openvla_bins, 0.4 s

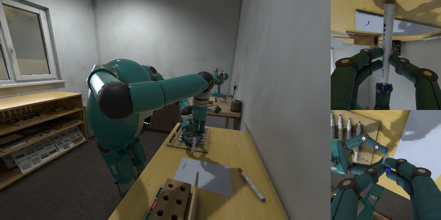R 135 94 650, 1 82 58, 2 58 -82, 0, tips 0 -10 145, 12 6 147, -12 7 147. L 133 158 705, 2 60 -80, 100 0 2, 7, tips 0 13 145, 12 -11 146, -12 -11 146. Base. Camera 428, 1 -96 -28

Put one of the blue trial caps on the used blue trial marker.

128 130 130 128 128 128 0 128 128 128 128 128 128 128 128 128 128 128 128 128 128 128 0 128 128 128 128 128 128 128 128 128 128 128 128
